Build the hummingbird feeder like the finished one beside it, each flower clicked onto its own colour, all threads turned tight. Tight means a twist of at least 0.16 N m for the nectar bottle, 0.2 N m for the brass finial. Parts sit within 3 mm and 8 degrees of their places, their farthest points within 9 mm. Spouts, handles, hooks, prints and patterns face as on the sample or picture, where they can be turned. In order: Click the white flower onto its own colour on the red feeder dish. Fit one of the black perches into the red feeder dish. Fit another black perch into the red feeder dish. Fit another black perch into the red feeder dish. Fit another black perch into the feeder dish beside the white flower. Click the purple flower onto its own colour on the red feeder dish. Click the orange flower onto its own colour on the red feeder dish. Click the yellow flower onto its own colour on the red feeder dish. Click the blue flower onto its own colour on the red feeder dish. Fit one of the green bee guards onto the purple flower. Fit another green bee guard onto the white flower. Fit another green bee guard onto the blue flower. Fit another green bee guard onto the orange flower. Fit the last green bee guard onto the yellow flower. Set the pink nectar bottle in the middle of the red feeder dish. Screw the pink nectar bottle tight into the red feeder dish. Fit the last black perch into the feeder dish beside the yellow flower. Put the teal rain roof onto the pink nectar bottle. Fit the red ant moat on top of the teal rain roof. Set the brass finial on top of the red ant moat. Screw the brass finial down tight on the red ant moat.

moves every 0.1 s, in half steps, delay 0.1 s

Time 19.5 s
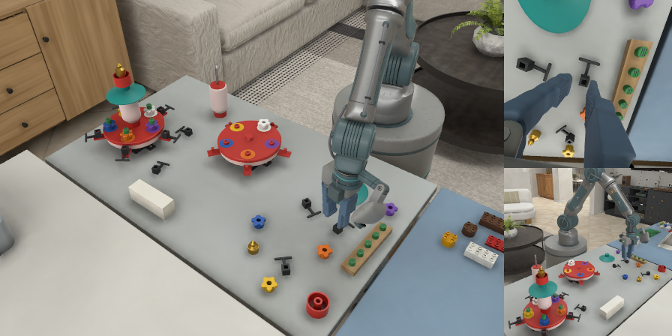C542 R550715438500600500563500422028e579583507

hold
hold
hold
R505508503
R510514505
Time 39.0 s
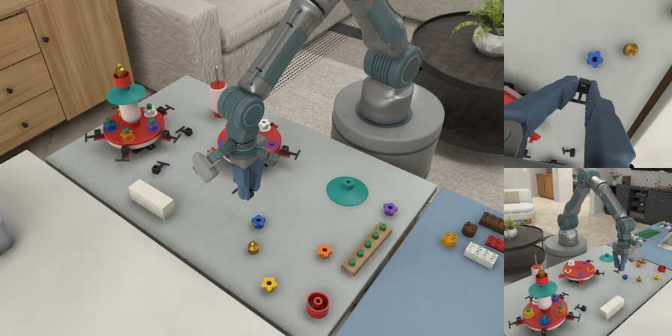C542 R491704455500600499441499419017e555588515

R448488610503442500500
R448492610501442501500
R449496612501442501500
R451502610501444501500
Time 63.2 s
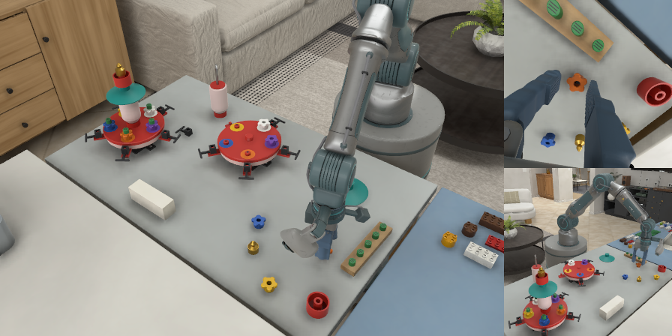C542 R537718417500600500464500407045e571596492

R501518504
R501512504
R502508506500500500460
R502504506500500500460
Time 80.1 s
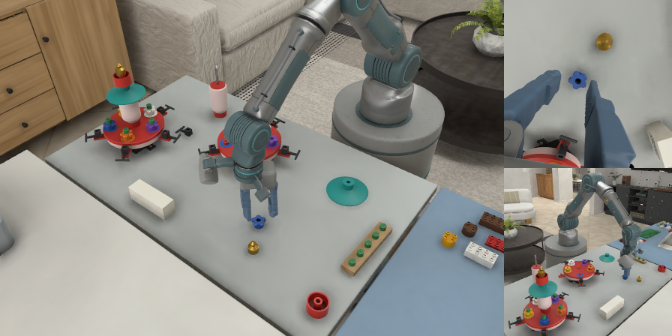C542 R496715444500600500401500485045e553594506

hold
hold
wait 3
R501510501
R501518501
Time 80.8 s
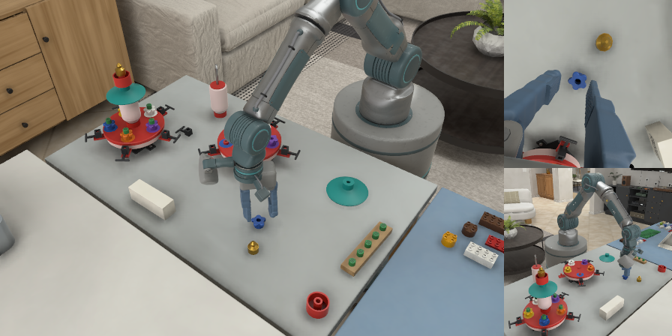C542 R495715444500600500401500485045e553594506

R503524500
R503524500
R501522501500500500500
R503518503
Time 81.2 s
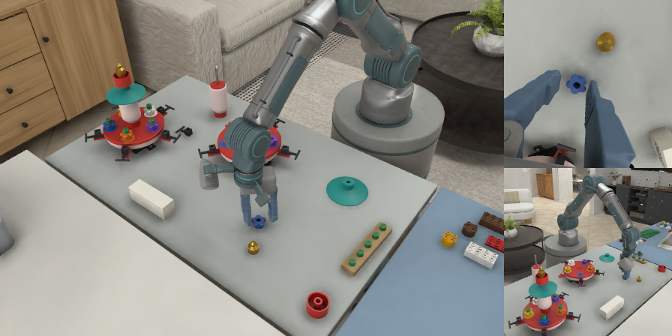C542 R495719443500600500401500485045e551596504

R505512503
R507508502500500500460
R504504502500500500460
R503502503500500500460
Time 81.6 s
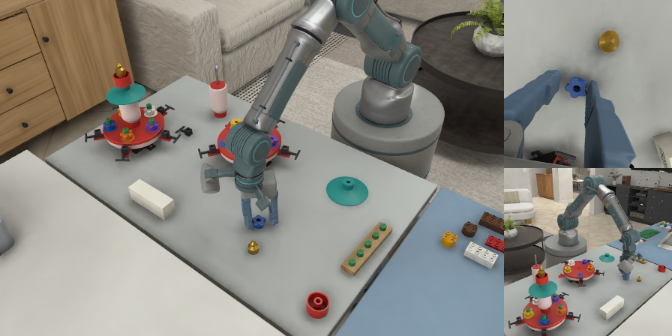C542 R496722444500600500401500485042e551597504

R503500503500500500490
R503498503500500500490
R501484504500498500490
R499464511500492500500
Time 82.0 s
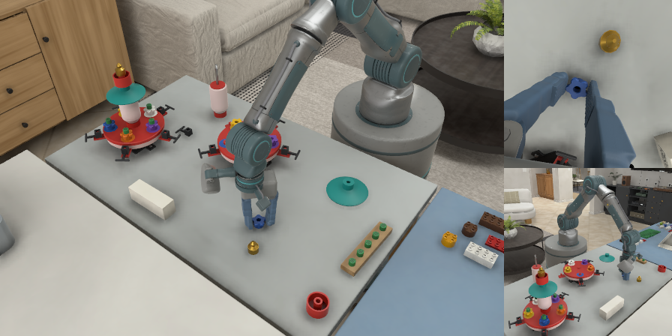C542 R496722444500600500401500485035e551597504

R494440532500474500500
R487426557500454500500
R481430578500436500500
R477444589500426500500
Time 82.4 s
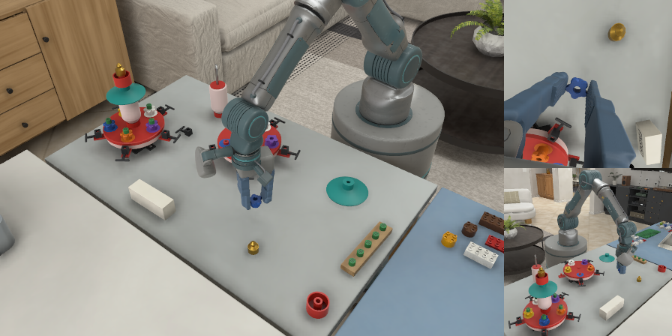C542 R494709452500600499408500461035e554591511

R476456593501422501500
R476464596501418501500
R475472599503416500500
R475478599503416500500
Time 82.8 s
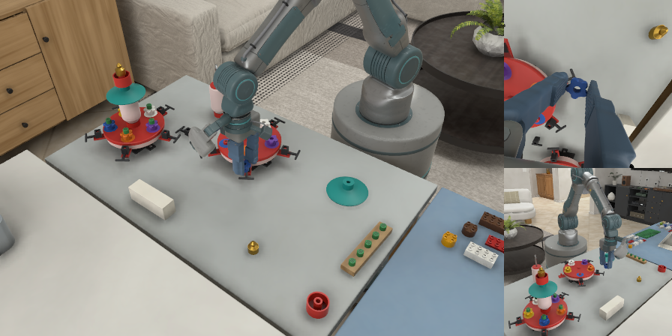C542 R488699472500600499445499416035e557583523

R475486599501416501500
R477496601501416501500
R476508596503420500500
R479520588503426500500
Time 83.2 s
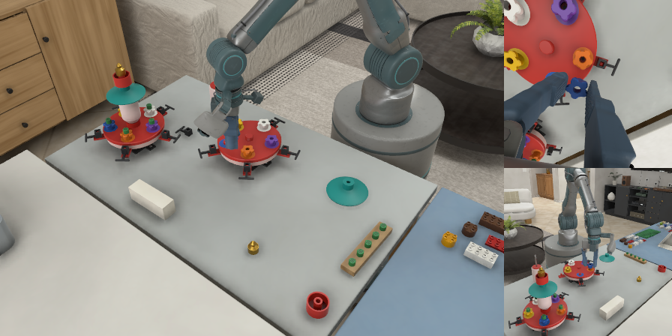C542 R482697493500600499504499400035e557580533

R486530560501448499500
R495532531500474500500
R499522508501490501500
hold
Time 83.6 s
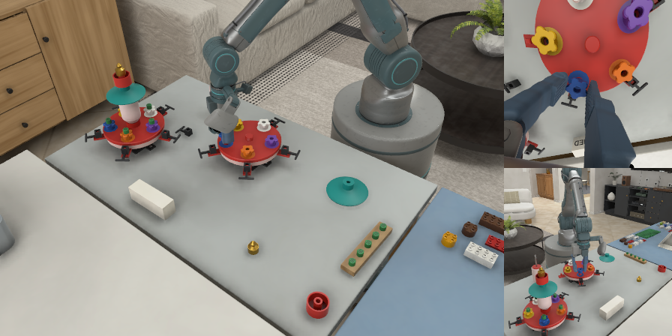C542 R479703503501600499535499406035e554581537

hold
R504500502
hold
R503502503
R503504503500498500500
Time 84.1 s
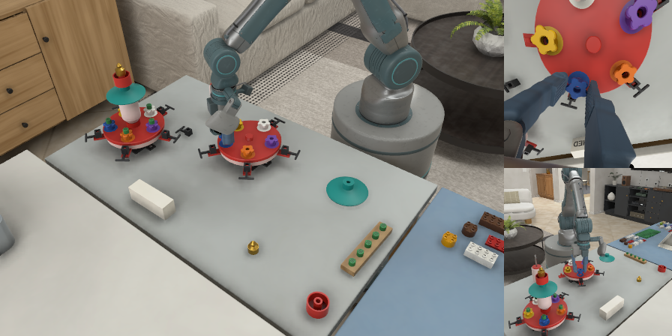C542 R479703503500600500536500407035e554581537

R503506503
R503510503
R504512502
R503512500
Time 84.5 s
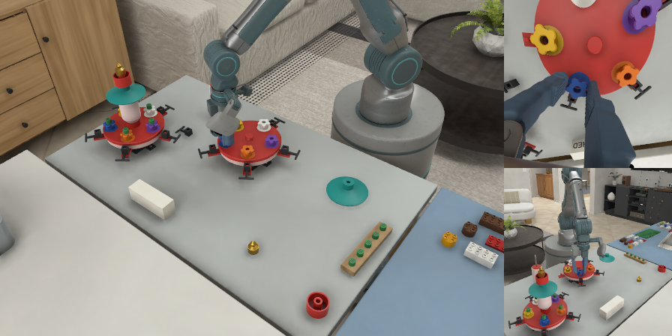C542 R479705504500600500537500407035e553581537

R503510500
R501510501
R504512502
R503516500
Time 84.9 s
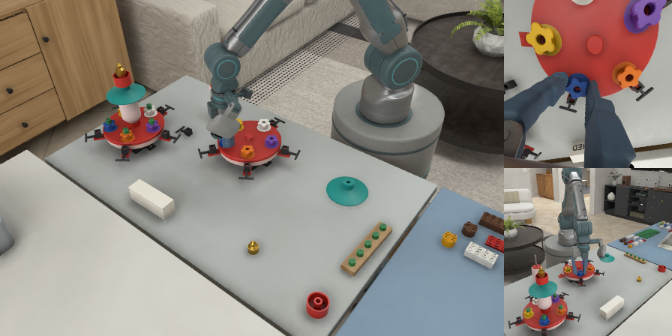C542 R479707504500600500537500407035e552582536

R501518501
R503502500
hold
hold
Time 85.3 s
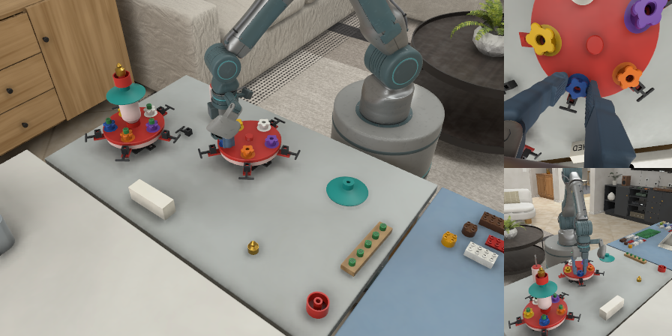C542 R479707504500600500536501407035e552582536

hold
hold
hold
R503502500499500499511
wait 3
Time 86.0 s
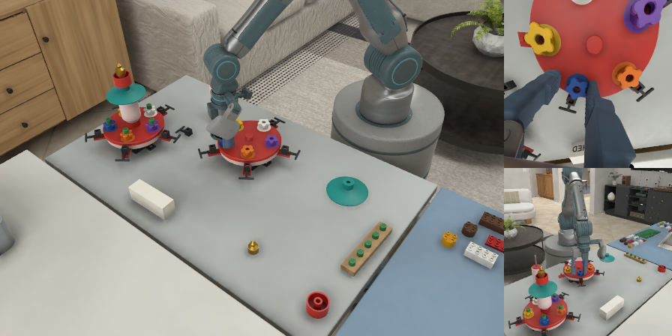C542 R479707503500600500536500407046e552582536

R503496503
R503480500
R506464495499498501500
R523456477500496500500
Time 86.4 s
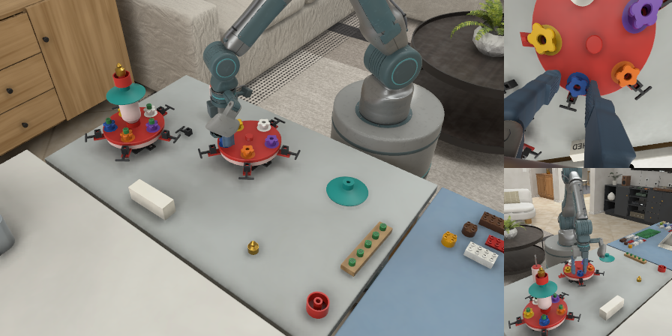C542 R479704503500600500536500407046e552582537

R540460454500494500500
R560472429500490500500
R575484410500488500500
R583496400500486500500
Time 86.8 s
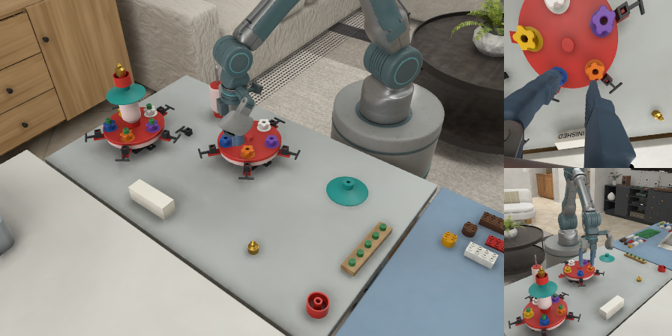C542 R488697492500600500542500409046e560578535

R583502397499486499481
R584508399499486499500
R584510399497486500500
R586512398497486500500
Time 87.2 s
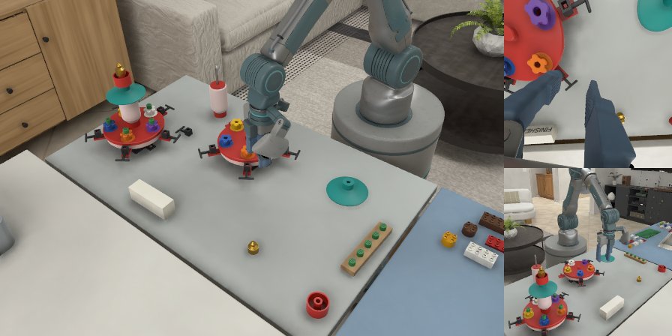C542 R506697470500600501551501414036e567577528

R584514399499486499500
R583518397499486499500
R581518399499486499500
R583520400499486499500
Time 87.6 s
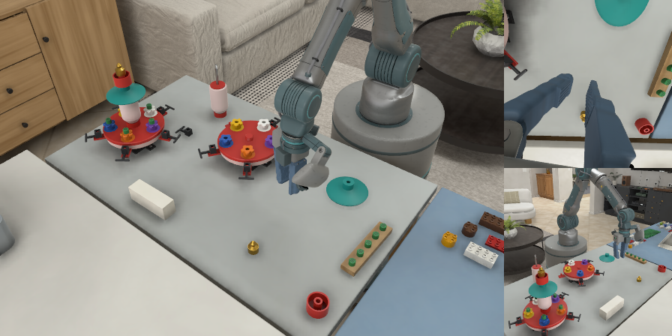C542 R524700449500600501560501420027e572579519

R583522400497486500500
R583524400497486500500
R581526402497486497500
R578532404497488497500
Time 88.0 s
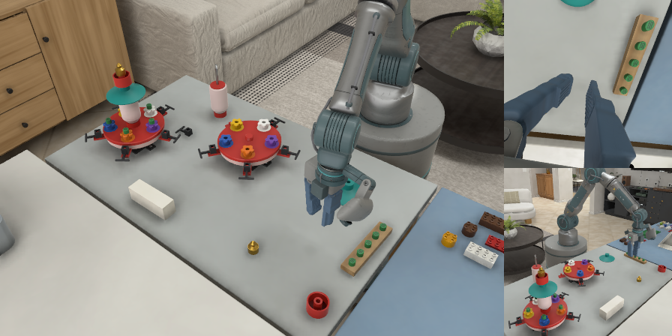C542 R541705428499600501568501427027e576584506

R572536412499488499500
R553534437
R529530464497496500500
R511518485
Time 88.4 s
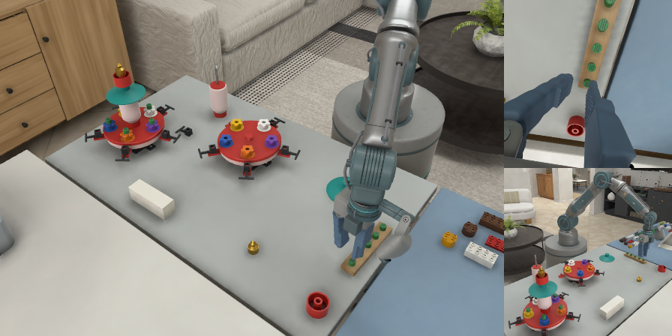C542 R555711412500600501573501432027e580592493

hold
hold
hold
R500508503500498500500
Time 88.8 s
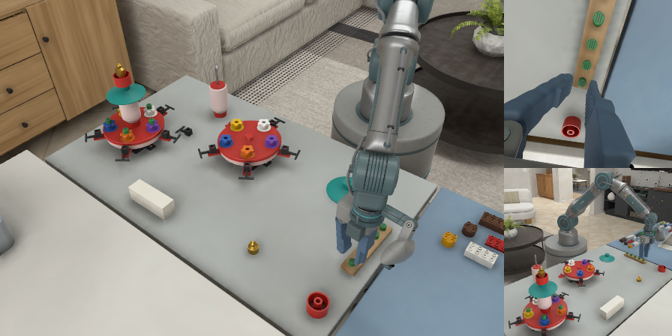C542 R555713410500600500573500432027e581593491

R501516504500496500500
R500520503
R500520503
R498520504
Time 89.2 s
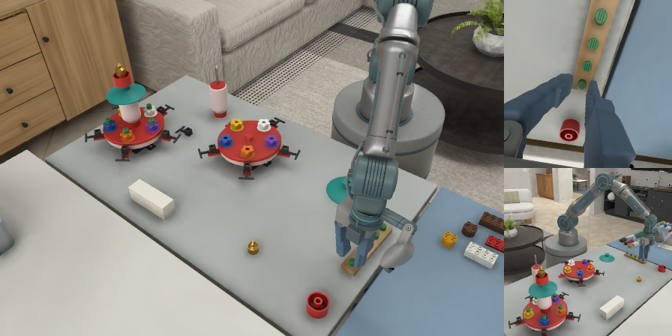C542 R555716410500600500575500433027e580594490

R500516506
R500510506
R498506504500500500474
R498504504
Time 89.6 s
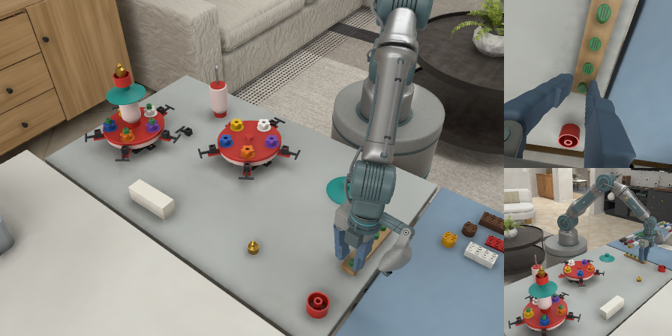C542 R555719411500600500574500433027e580596489

hold
hold
hold
hold
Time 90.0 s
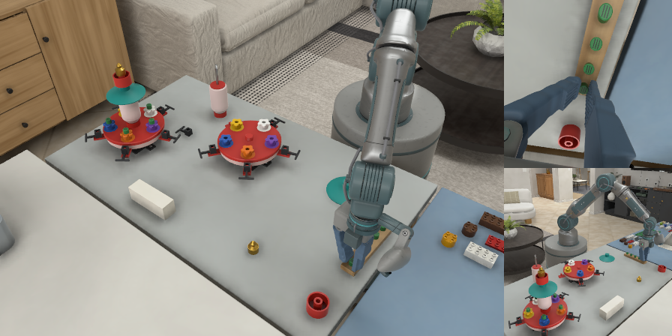C542 R555719411500600500575500433014e580596489

R500496503
R501480504
R500458506
R491428524497510500500
R479410548500522500500
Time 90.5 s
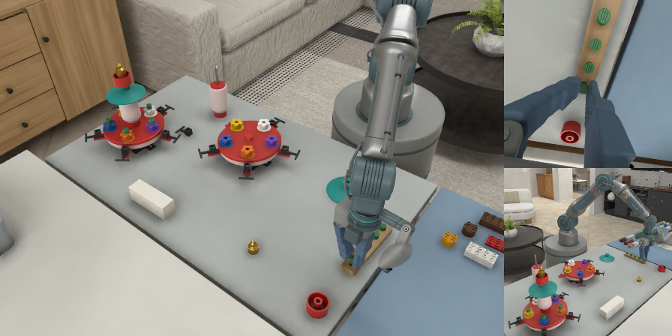C542 R555715411500600500575500433014e580594491

R465414579500534500500
R454436599500544500500
R448456613500550500500
R446468617500552500500
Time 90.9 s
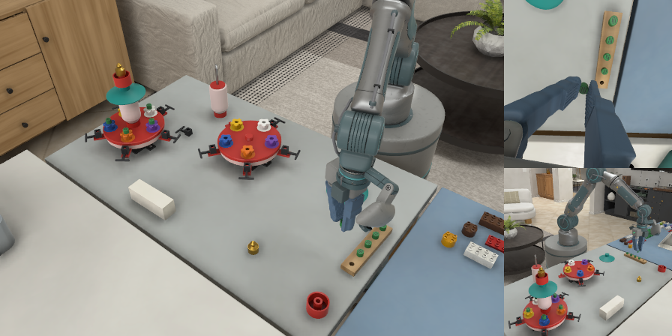C542 R547698425500600499557499418014e580582507

R445478618500554500500
R443486620500554500500
R443492620501554501500
R444494621501556501500
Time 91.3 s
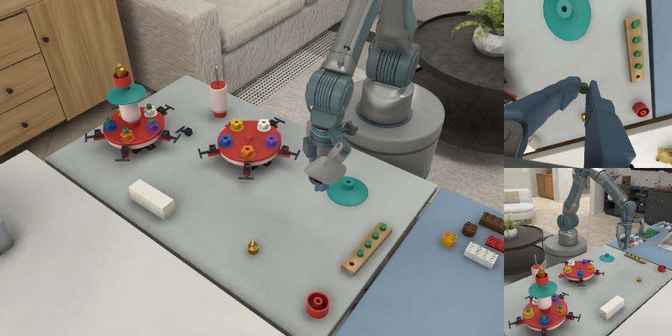C542 R535693450500600497521497402014e580575524

R444498621500556500500
R443504623499554501500
R442510621501554501500
R444512621501554501500
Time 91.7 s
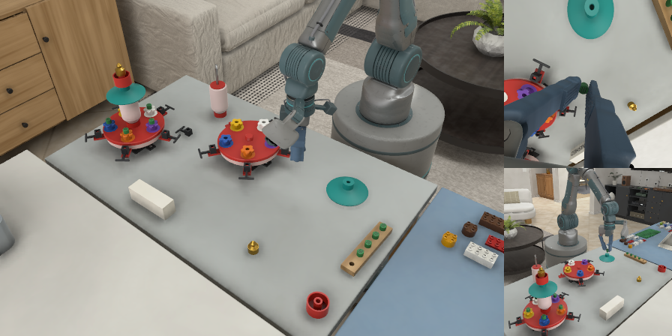C542 R523692475499600496481496402014e582571537

R445518618500554500500
R448524610500550500500
R462528581500536500500
R479528548501522501500
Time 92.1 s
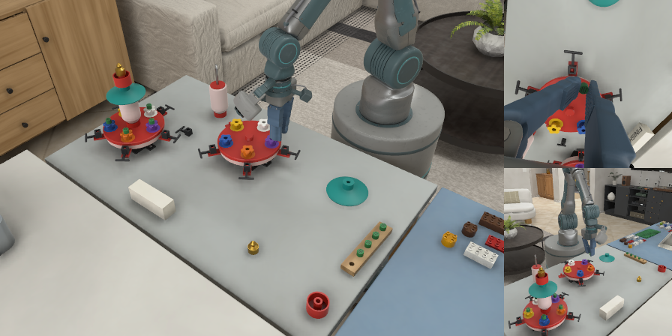C542 R511695498498600496445495417014e580571544

R491518524
hold
hold
hold
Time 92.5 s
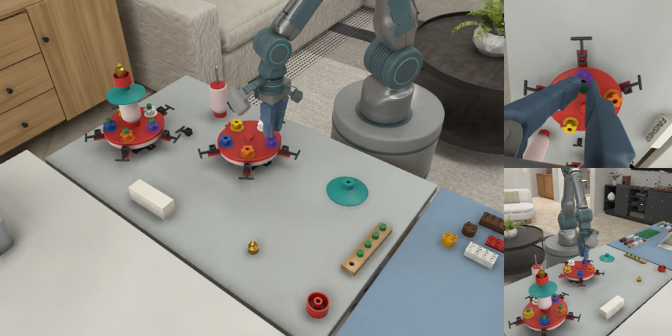C542 R508699505498600496437496422014e577571544

R501502501
R501504501500502500500
R503508503
R503510503
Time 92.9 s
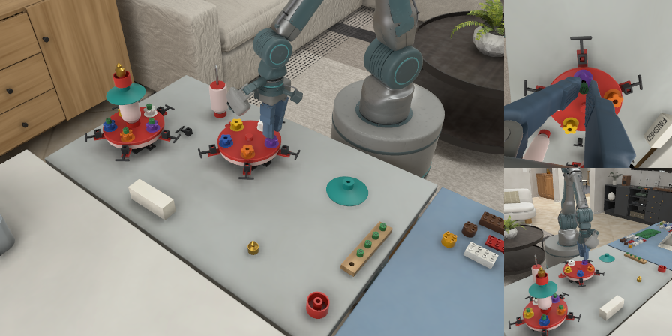C542 R508699505497600497437496423014e577571544

R503510503
R501510501
R501510501
R501514501
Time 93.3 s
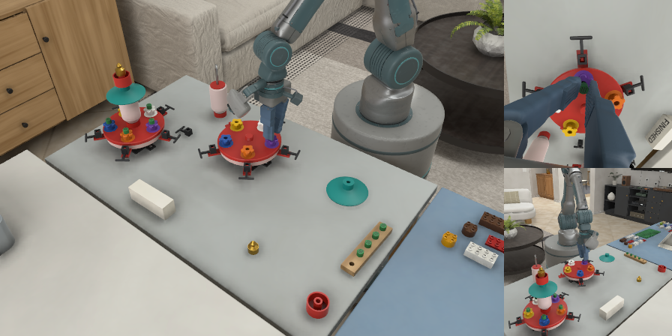C542 R508701505497600497436496423014e576571544

R501518501
R501502501
hold
hold
hold
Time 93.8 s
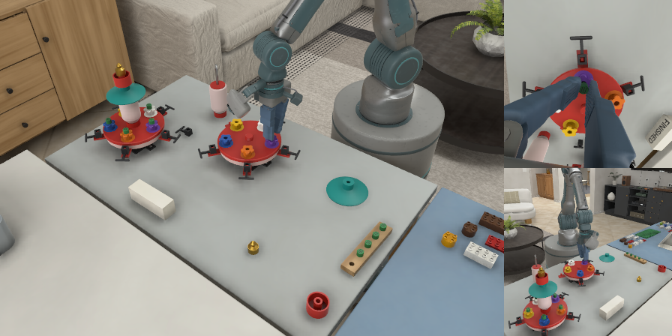C542 R508701505498600497437496423014e576572544

hold
hold
R501496501
R503492503
R503492503
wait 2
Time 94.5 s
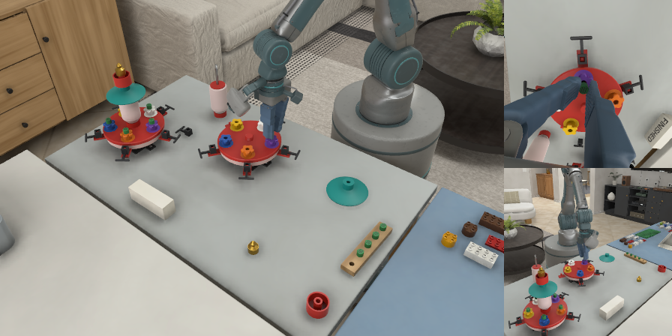C542 R508700505497600497437496423014e577571544

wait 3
R503502503
R503506503
R501510501
R503510500
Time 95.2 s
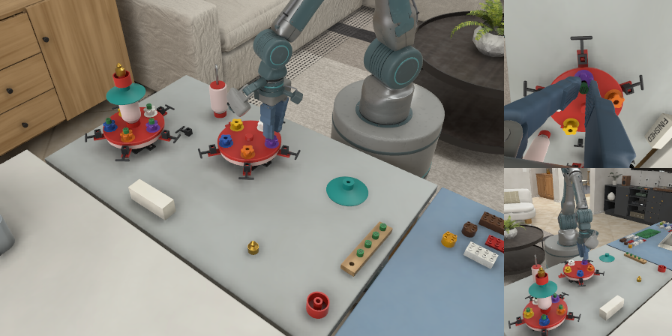C542 R508700505497600497437496423014e576571544

R503510500
R503514503
R501518501
R501502501
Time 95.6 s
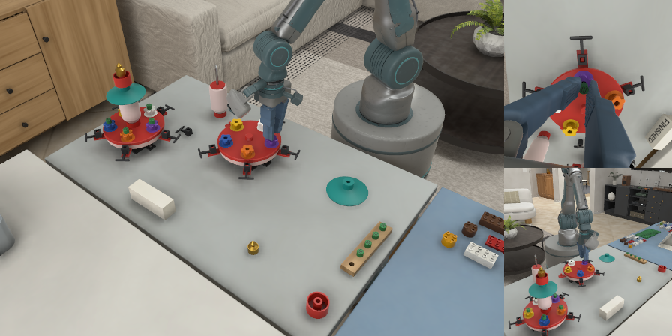C542 R508701505497600497437496423014e576571544

hold
hold
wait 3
R503496503500500500500
R503492503
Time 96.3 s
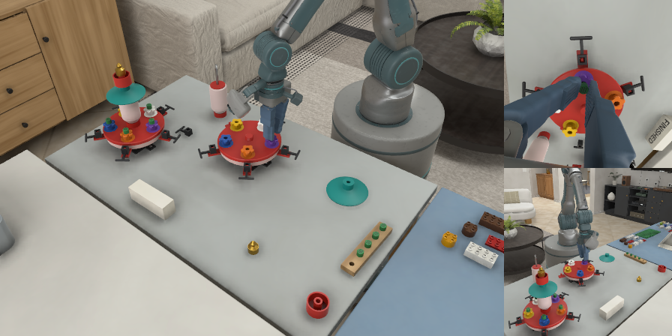C542 R508701505498600497437496423014e576572544

R501490501
hold
R501500501
hold
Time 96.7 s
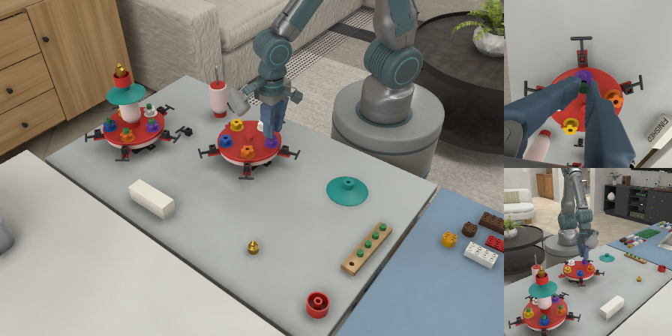C542 R508700505498600497437496423014e577571544

hold
R503500503
hold
R503504503
R501510501
R501512501
R504512502
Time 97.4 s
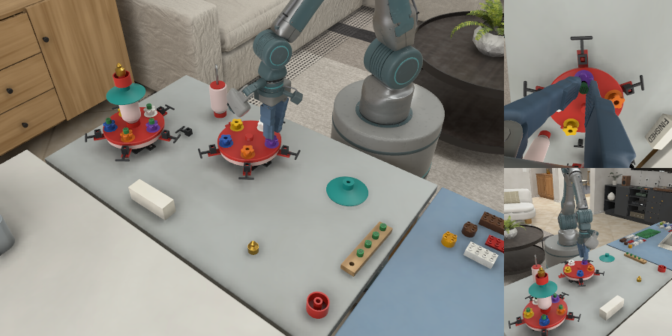C542 R508701505498600497437496423014e576571544

R504502502
hold
hold
hold
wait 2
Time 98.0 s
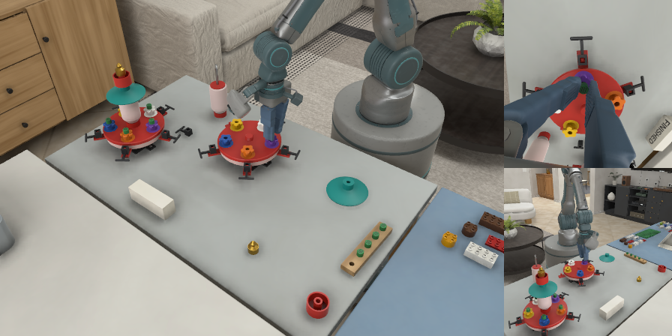C542 R508701505498600497436496423014e576572544

hold
R501502501
R501506501
R501508501
R501508501
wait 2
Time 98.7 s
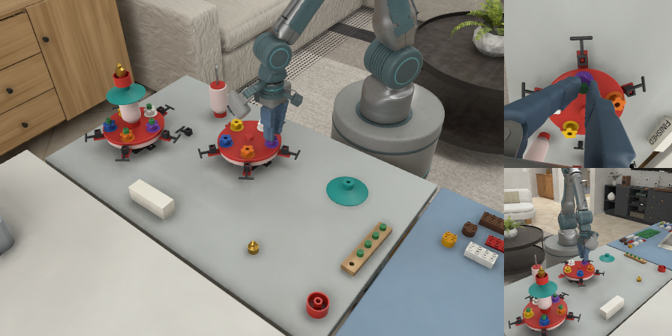C542 R508702505498600497436496423014e575572543

hold
R500506503
hold
R503506503
R504506502
hold
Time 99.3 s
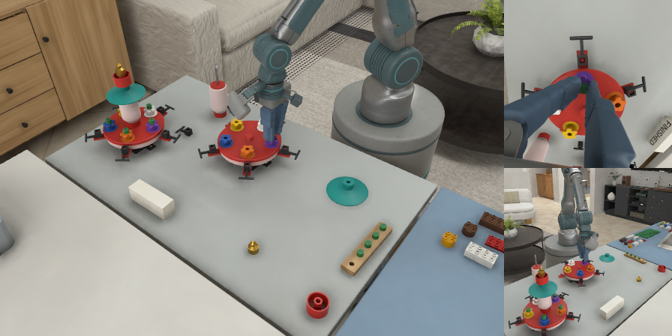C542 R508702505498600497436496423014e575572543

R503506500
hold
R501508501
hold
